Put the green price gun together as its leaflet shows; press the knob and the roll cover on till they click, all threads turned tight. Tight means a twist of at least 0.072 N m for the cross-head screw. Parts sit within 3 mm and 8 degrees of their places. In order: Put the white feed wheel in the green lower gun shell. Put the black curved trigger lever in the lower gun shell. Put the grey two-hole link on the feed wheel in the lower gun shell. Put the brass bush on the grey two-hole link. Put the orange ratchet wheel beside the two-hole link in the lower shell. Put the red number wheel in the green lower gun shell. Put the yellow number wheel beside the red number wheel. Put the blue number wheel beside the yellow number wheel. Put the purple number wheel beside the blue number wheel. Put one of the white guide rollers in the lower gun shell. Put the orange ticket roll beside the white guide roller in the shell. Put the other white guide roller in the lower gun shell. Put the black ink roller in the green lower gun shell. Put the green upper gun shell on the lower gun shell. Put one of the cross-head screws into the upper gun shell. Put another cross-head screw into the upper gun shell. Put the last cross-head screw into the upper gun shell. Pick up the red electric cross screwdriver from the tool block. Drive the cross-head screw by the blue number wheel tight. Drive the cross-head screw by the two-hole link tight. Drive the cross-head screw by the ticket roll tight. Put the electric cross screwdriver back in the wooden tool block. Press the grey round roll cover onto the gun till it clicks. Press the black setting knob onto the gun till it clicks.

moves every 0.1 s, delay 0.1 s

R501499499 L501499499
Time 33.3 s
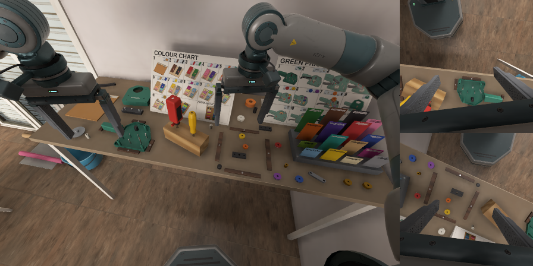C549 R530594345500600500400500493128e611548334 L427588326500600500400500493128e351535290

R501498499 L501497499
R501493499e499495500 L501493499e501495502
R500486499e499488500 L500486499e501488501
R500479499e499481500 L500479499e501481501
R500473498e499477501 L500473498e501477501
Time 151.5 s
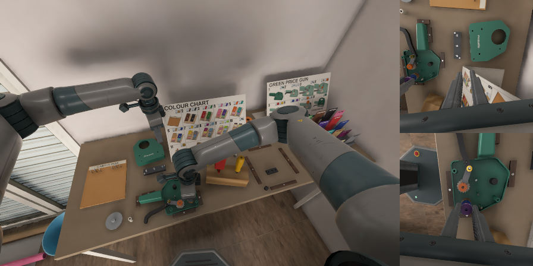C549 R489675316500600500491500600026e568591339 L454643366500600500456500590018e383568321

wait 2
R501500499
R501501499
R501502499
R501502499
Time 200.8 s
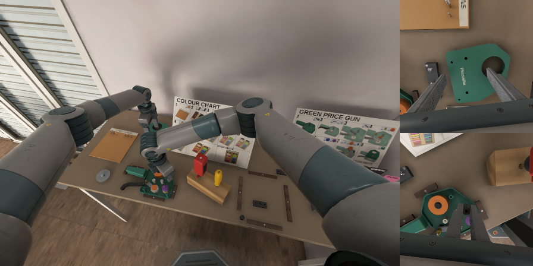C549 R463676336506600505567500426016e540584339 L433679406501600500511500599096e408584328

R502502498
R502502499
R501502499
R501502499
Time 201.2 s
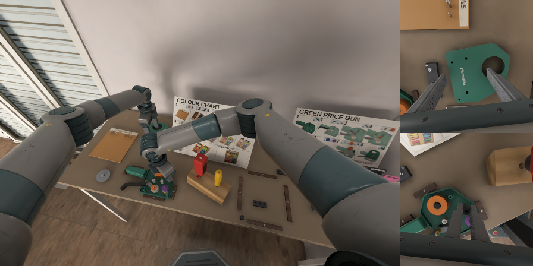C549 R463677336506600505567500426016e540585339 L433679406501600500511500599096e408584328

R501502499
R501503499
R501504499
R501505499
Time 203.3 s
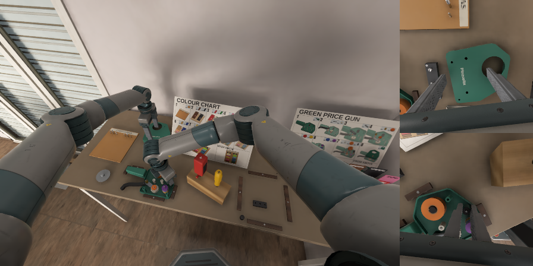C549 R463685336506600505567500426026e539590337 L433679406501600500511500599096e408584328

hold
R501494499 L500500498
R501484499 L498505498
R501473499 L497509498500499501500
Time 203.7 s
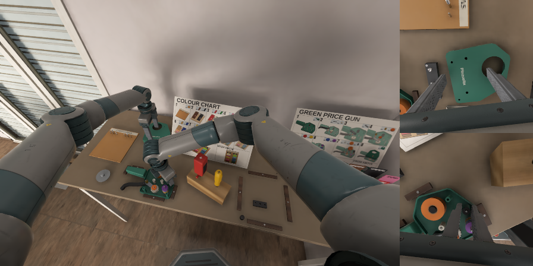C549 R463684336506600505567500426022e539589338 L433680406501600500511500599096e408584328

R501467499 L498510498
R501467499 L500510498
R502473499 L500510498
R501481499 L501509498
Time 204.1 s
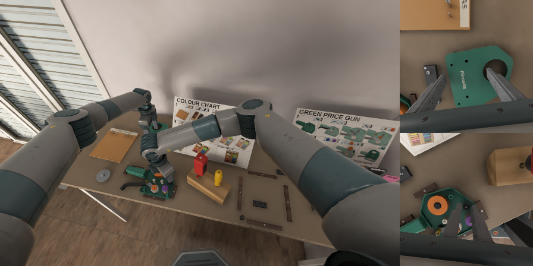C549 R463674336506600505567500426022e541583340 L432684406500600499510501600096e410587328

L501505498
R501496499500500500500 L501502498
hold
L501499498500500500460
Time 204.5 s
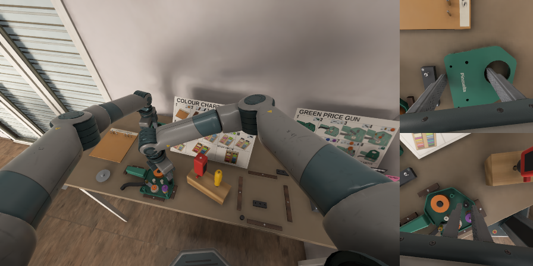C549 R463671336506600505567500426022e541582340 L432686405500600500510500600096e412588328

R501499498 L501498498500500500460
L501498498500500500460
L501498498501500500490
R501499499 L501498498501500500490
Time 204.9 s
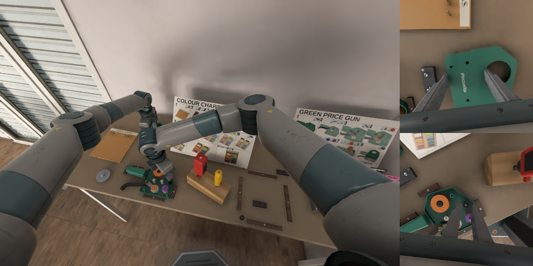C549 R463671336506600505567500426022e541582340 L432686405500600499510501600082e411588328

L501498498500500500490
L501498498500500500500
hold
hold
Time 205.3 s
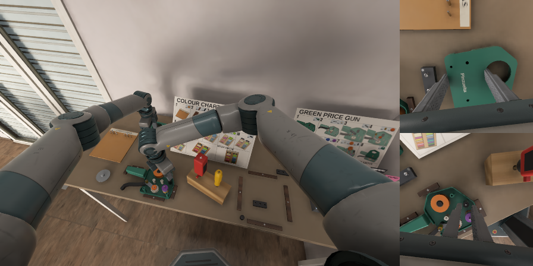C549 R463671336506600505567500426022e541582340 L432686405500600500510500600082e411588328

hold
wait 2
R502484499500500501536 L501484498
R503468500e506478507 L501469497
R507447503499500501500 L498454491500501500500
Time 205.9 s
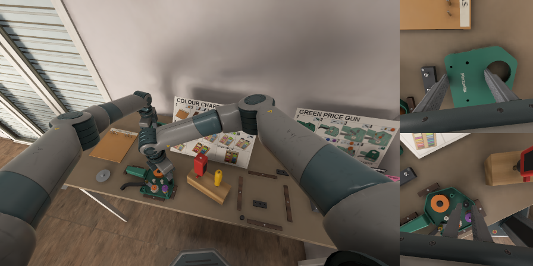C549 R464669336506600505567500426049e542579341 L432684405500600500510500600082e408585328

R512435505499500501500 L495448479500502500500e458470494
R519431509499500501500 L491452464e446471486
R524433511498500502500 L488460450499503500500e441476477
R534436513 L490469437499503499500e441482472
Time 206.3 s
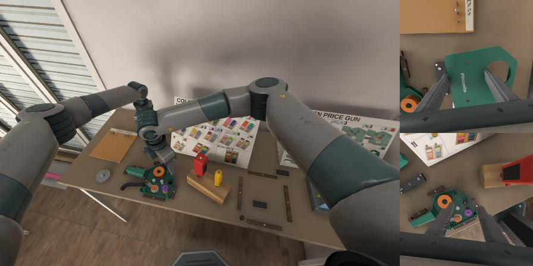C549 R468648338504600505567501426058e550565345 L430668398499600501512499599082e390576323

R543438514498500501500 L495475429498503499500e445486468
R555444514498500501500 L506481422498503499500e454490470
R565453511498500501500 L517487420498504500500e466495475
R574466508498500501500 L526494420499504500500e475498480
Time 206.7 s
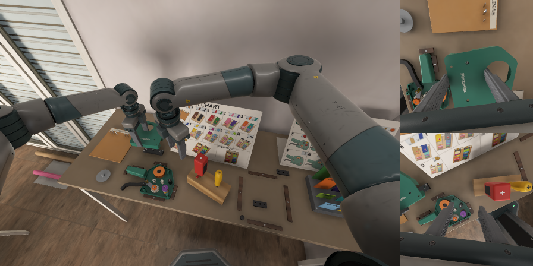C549 R483628343502600503568501426058e569553346 L429660375500600501515499599082e373571312

R579480504498500501500 L530500421499504500500
R574495502498500501500 L531507422
R564509500498500501500 L530513424
R546517499 L525520432
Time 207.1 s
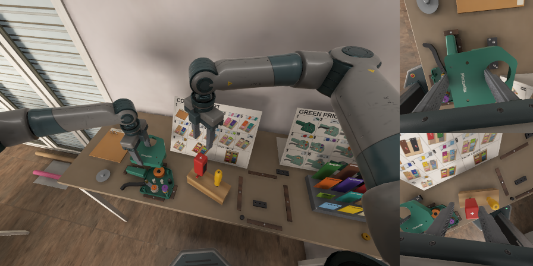C549 R507621346500600501568501426058e594551341 L438660349500600501519499598082e366573307

R528519499 L520527444
R514515499 L513528462
L507526479
L503518491
